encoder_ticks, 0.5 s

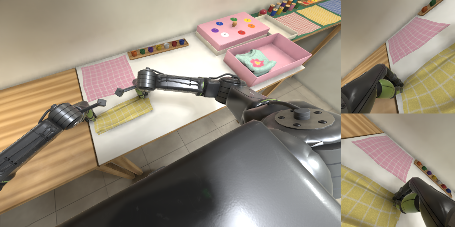R joints 48 29 -65 100 23 -78 62, 518 -93 15, -1 1 -100, 100 0 -1, 0, tips 15 41 125, 22 50 126, 4 50 125, -13 47 122, -28 49 110. L joints 52 40 -73 107 25 -76 70, 502 149 16, 1 1 -100, -100 -5 -1, 0, tips 13 -41 125, 21 -52 126, 4 -46 125, -13 -47 122, -28 -49 110. Torso joints 397. Base. Head -27 60. Camera 80 -30 569, 44 -23 -87, -46 -89 0
2590,2380,1308,3187,2310,1160,2755,0,15,41,125,22,50,126,4,50,125,-13,47,122,-28,49,110,2640,2501,1215,3262,2335,1186,2847,0,13,-41,125,21,-52,126,4,-46,125,-13,-47,122,-28,-49,110,397,0,0,2048,1736,2734

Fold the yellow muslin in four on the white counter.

2594,2397,1316,3255,2293,1117,2771,0,17,60,117,20,39,121,5,45,122,-13,47,122,-28,49,110,2653,2521,1229,3314,2349,1157,2840,0,17,-62,118,20,-39,121,5,-43,123,-13,-47,122,-28,-50,110,397,0,0,2048,1736,2734
